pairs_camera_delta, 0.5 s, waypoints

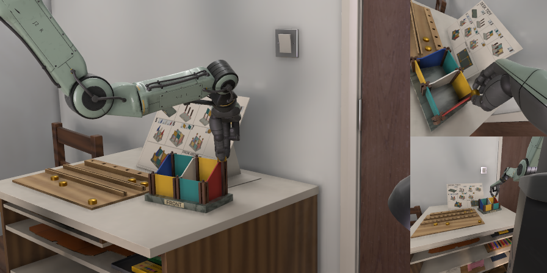R 47 47 1857, 5 97 22, 12 -22 97, 14, tips 19 38 148, 31 72 150, 8 70 149, -13 49 75. Base. Camera 581, -4 -98 -21

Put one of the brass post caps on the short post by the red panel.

position x=-1 y=+25 z=+4 rotation rx=-0.4 ry=-0.2 rz=+0.6 grip=-13 thumb thumb_x=+1 thumb_y=+8 thumb_z=-1 index index_x=-1 index_y=-6 index_z=-1 middle middle_x=+0 middle_y=-3 middle_z=+0 ring ring_x=+0 ring_y=+0 ring_z=-2 | base forward=+0 left=+0 turn_left=+0.0
